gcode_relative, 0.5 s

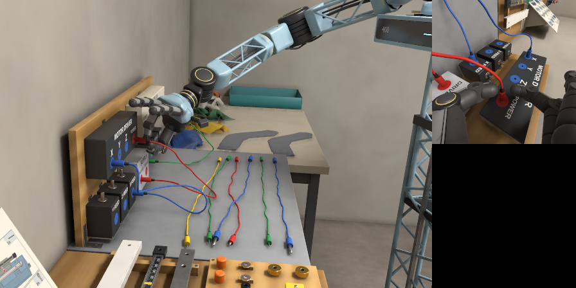R 845 6 175, 61 67 -42, 12 45 89, 21, tips 0 -23 158, 30 115 165, 0 21 161, -30 115 165. Base. Camera 880 1143 529, -18 -94 -30, -98 18 4

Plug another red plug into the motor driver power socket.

G91 G1 X-0.4 Y2.1 Z-2.7 A0.0 B0.0 C0.0 S7.9
M100 (thumb) 0.0 6.4 -0.3
M100 (index) 0.0 3.2 -2.8
M100 (middle) 0.0 -7.8 0.2
M100 (ring) 0.0 5.1 -4.5
